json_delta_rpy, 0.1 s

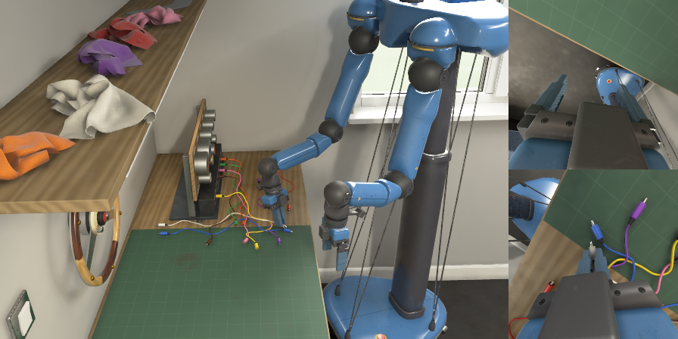R 486 6 868, -14 24 -96, 86 51 0, 11. L 439 386 982, 0 0 -100, 0 -100 0, 94. Base. Camera 969 1509 1958, -22 -85 -48, -96 27 -3

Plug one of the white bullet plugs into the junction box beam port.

{"right": {"grip": 0.00}}
